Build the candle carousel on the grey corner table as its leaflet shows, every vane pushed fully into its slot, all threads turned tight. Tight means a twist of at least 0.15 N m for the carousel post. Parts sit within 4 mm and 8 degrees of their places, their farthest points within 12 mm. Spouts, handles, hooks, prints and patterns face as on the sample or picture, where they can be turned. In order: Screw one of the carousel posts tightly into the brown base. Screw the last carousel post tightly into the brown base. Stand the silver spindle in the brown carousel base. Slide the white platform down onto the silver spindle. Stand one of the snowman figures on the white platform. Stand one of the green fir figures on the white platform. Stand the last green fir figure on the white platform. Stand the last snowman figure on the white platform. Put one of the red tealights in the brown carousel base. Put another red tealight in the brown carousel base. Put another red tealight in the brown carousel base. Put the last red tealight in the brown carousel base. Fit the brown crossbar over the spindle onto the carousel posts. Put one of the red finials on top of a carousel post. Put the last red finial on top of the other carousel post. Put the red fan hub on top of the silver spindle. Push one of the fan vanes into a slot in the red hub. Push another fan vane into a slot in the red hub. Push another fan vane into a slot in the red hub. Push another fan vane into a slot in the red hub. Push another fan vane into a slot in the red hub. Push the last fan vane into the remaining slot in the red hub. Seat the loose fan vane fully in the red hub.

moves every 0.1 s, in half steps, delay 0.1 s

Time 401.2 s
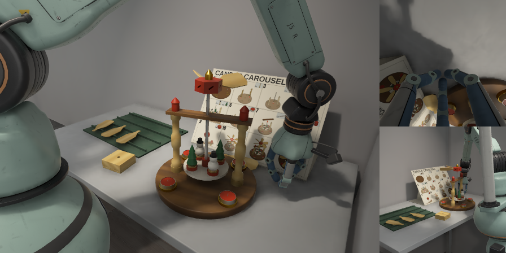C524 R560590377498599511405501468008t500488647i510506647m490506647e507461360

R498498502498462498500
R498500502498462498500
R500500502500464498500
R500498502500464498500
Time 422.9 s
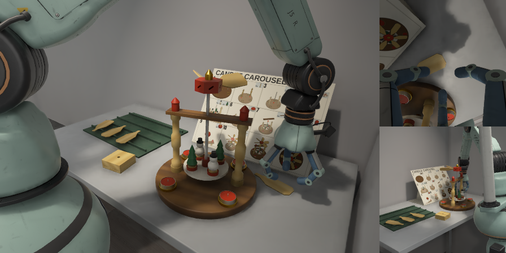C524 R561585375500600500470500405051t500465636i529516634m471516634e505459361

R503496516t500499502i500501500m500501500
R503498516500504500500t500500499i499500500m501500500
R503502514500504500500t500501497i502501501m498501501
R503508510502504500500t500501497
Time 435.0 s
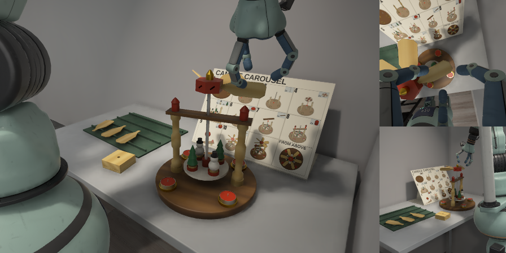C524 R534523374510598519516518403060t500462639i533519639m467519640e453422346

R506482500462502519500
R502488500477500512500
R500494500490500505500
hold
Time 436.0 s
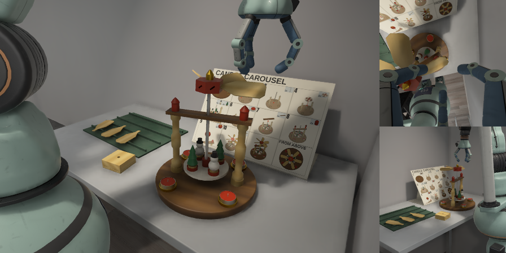C524 R535520373501600500515500401080t500452645i541524644m459524645e458424349

Rt500475501i525514500m475514500
hold
Rt500493498
hold
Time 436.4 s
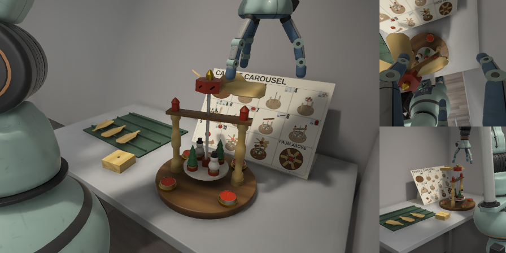C524 R535520373501600500515500401142t500421648i570540647m430540647e458424349

Rt500498499
R498500500t500503500i497499500m503499500
R483500511t500513500i490494500m510494500
R462500523t500512500i490494500
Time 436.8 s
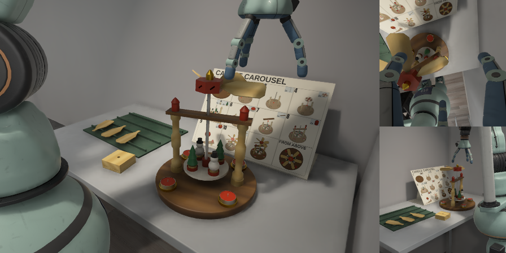C524 R534520373501600500515500401142t500420647i569540647m431540647e457424349

R437498541500490500500t500510499i491495499m509495499
R417496556500480500500t500507499i491495499m508495499
R405498565500472500500t500505500i490495500m509495500
R403500567502468502500t500505500i489494500m510494500
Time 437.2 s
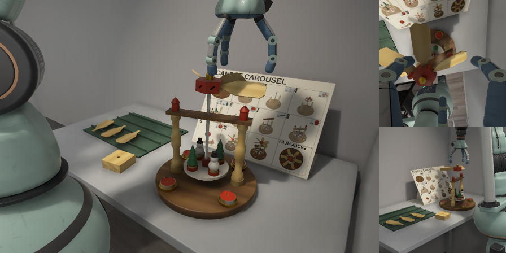C524 R519519383501600500524499403115t500434646i556532646m444532647e447422347

R403502567502464502500t500506500i489494500m510494500
R402504569502464502500t500508500i490494500m510494500
R404508571500466502500t500508500i489494500m510494500
R406514573500466502500t500508500i490494500m510494500
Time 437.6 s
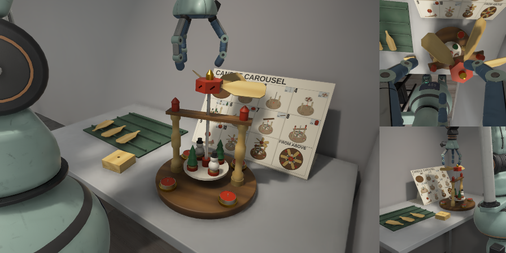C524 R498520398501600500549500413091t500442646i544525646m455526647e442421343

R410520577502464502500t500508500i495497500m509495500
R414528578502464502500t500509500i496497500m504498500
R422540578502466502500t500511500i497498500m504498500
R428552581502466502500t500501500
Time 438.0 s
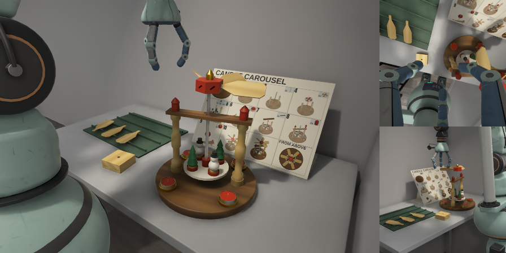C524 R479525414501600500570499428072t500452646i536521647m464521647e444422349

R432560581502464502500t500510499i485491496m516491496
R436564579502464502500t500505500i499500500m501500500
R434566577502466502500t500505500m498501500
R432566575502466502500
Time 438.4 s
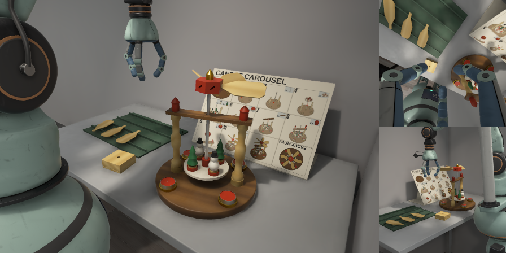C524 R465538431501600500586499449055t500461646i529517645m471517646e447426365

R430566575502464502500
R430566573502464500500
R428566573502464500500
R426566573500464502500
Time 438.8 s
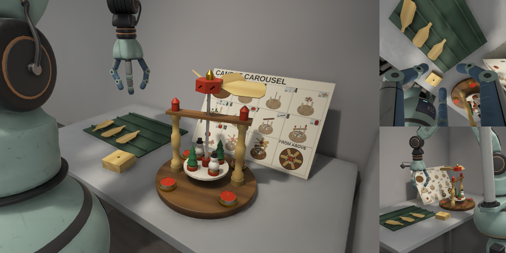C524 R449552447501600500596499473062t500460646i534520647m467519646e444435383

R426564571500466502500
R424566570502466500500
R426566569502464500500
R429566567502466502500
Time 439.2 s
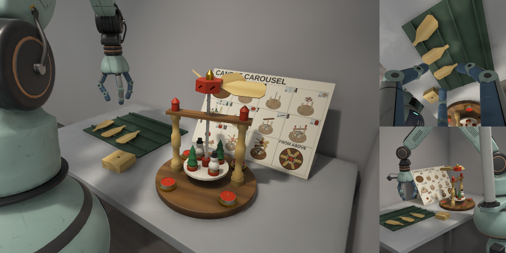C524 R433566462501600500600499499062t500460646i534520647m466519646e437448400

R431568563502472502500
R435572559502480500500
R455566541502488500500
R478554520
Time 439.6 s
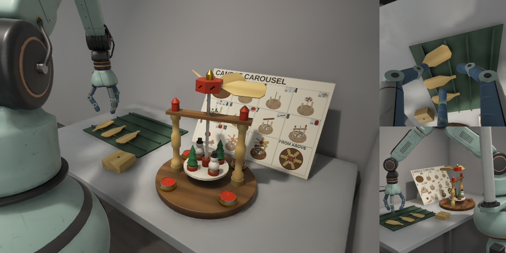C524 R419580475501600500598500518062t500460646i534520647m466519646e430463412

R495532508
hold
hold
hold
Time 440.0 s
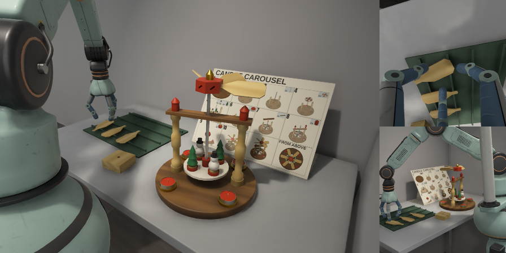C524 R417586477500600500598500519062t500460646i534520647m466519646e429466413

R500516500
R498532500
R498532500
R500524500
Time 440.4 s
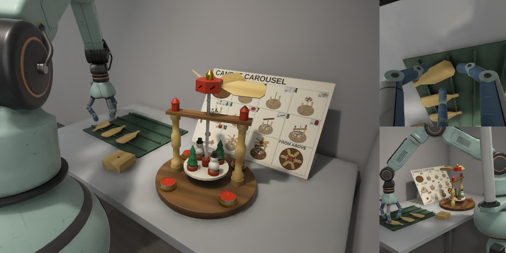C524 R417590477500600500598500519062t500460646i534520647m466519646e429469415

R502518500
R500516500
hold
hold
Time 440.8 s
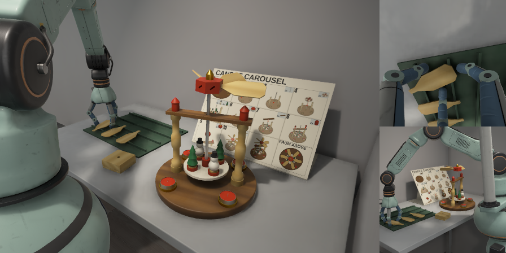C524 R417593477500600501598500519062t500460646i533520646m466519646e429471416

hold
R500500498
R500496498m500500501
Ri500499500
hold
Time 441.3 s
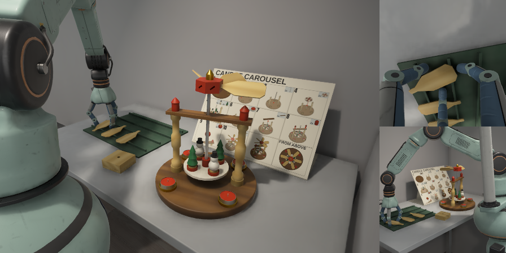C524 R417593477500600501598500519063t500460646i534520646m466520647e429470416

hold
Rt500511500i490495500m510495499
Rt500503500i496498500m505497499
Rt500503500i497499500m504498500
Rt500500501i496497500
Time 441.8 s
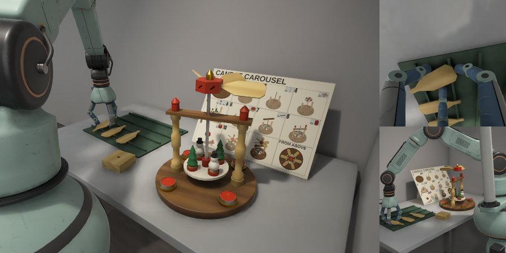C524 R417593477500600501598500519051t500466646i529517647m471517646e429470416

Rt500504499i496497499m504498499
hold
R500498500t500501500i499500500m501499500
R500492500t500503499i496498499m503497499
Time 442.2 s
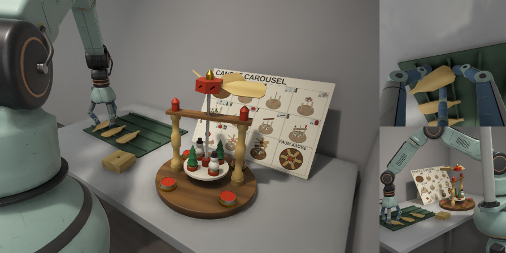C524 R417593477500600501598500519048t500467646i527515646m473517646e429470416

R502478498
R504462496m504497499
R525452482t500503500
R555452460
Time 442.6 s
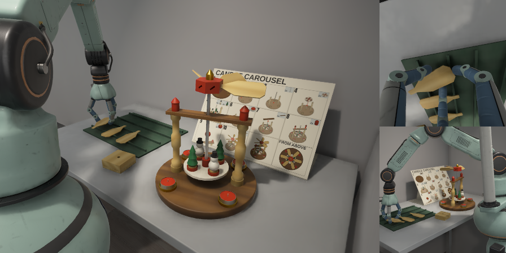C524 R418587476500600501598500519047t500467646i526515646m472516646e431464412

R577458442
R587462435
R587462435
R585456438
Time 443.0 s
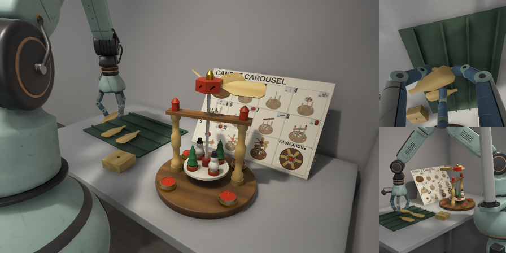C524 R435578464500600501598500519047t500467647i526515646m472516647e440451402

R583452438
R581452440
R568458449
R549470464
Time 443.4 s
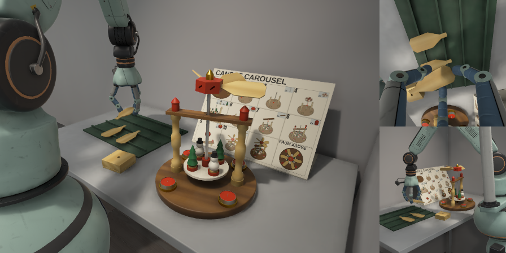C524 R452568450500600501598500519047t500467647i526515646m472516647e448441390

R530482478
hold
R502498498
hold
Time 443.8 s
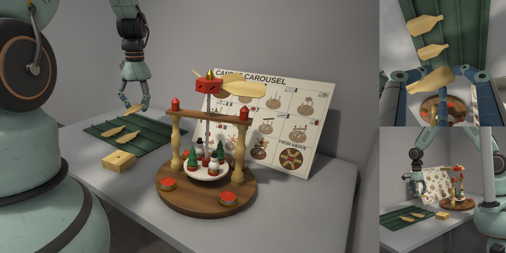C524 R458565446500600501598500519047t500467647i526515646m472516647e449439388

hold
B496499500
B485495500
B471491500
